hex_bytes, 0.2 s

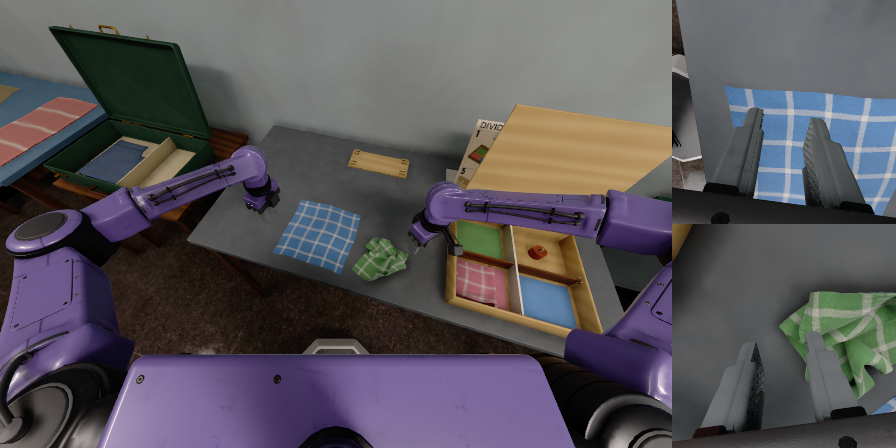R 247 599 308, 1 100 -1, -85 1 -52, 33. L -207 581 407, -1 100 0, 44 0 90, 32. Base. Head 0 57. Camera 711, 0 84 54, 100 0 0

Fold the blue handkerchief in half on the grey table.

5FD9428568067FC605A5A77C8E68A77FE7E6795A0D800800800800800
